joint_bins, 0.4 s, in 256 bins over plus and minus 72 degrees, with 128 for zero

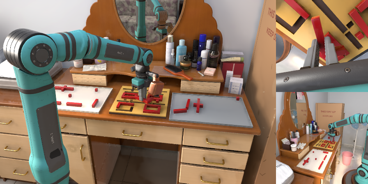R joints 32 -3 115 0 67 94, 522 -290 76, 0 0 -100, 81 -58 0, 13. Camera -554 -416 696, 87 12 -48, 13 -99 -2

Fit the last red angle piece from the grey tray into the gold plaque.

120 120 139 128 125 96 0
